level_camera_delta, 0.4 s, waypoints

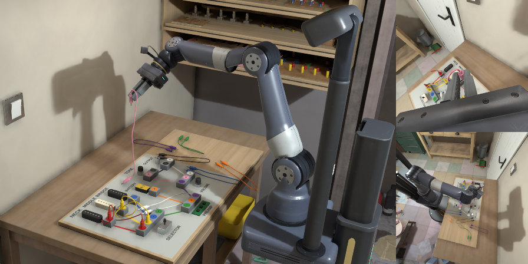R -186 677 1697, -63 63 -45, -58 0 82, 11. Base. Camera 1035, 2 43 90, 100 -5 0

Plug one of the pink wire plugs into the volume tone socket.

R615560511500500500489 B500500500
